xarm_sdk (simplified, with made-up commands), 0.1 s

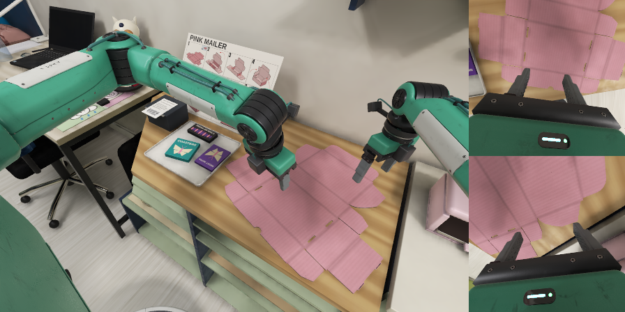R 755 -189 117, -6 1 -100, 90 -42 -6, 96. L 552 -10 144, 30 -7 -95, -21 -98 1, 62. Base. Camera 201 -178 575, 55 46 -70, 65 -76 1
right.set_servo_cartesian([755.2, -188.5, 117.3, -176.6, 0.7, 65.0])
right.set_gripper_position(742)
left.set_servo_cartesian([551.8, -10.1, 144.3, 179.7, -18.1, -12.2])
left.set_gripper_position(482)
base.move(0.0, 0.0, 0.0)

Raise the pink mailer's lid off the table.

right.set_servo_cartesian([767.1, -195.8, 90.5, -176.6, 0.7, 65.0])
left.set_servo_cartesian([556.8, -17.2, 111.1, 179.9, -25.0, -12.2])
base.move(-0.1, 0.0, 0.0)
